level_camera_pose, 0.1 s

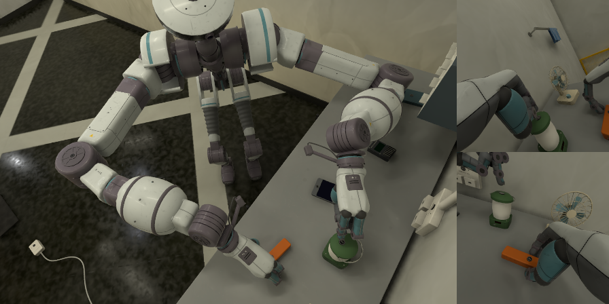R -13 851 161, 23 96 12, 64 -6 -76, 36, tips 21 30 153, 29 86 155, 6 87 154. L 183 717 194, -7 85 -53, -1 53 85, 0, tips 30 -54 100, 26 -59 153, 8 -54 93. Camera 875, -13 83 55, 99 16 0
R497713290523596512564494424036t500500500i500500500m500500500 L546679298493585447499553585000t500500500i500500500m500500500

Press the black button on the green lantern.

R496706290523596512565494424050t500492500i500509500m500508500 Lt500499500i500499500
